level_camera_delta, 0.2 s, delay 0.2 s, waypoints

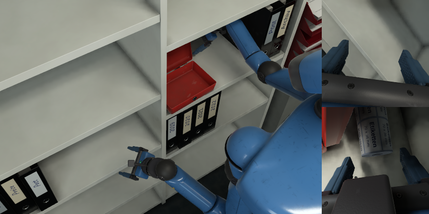R 134 1245 1326, -66 75 0, -42 -37 83, 88. L -141 1334 748, -68 56 47, 31 -36 88, 94. Camera 2214, -1 79 61, 100 1 0

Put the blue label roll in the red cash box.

R473519494498498505500 L500499500500501499500
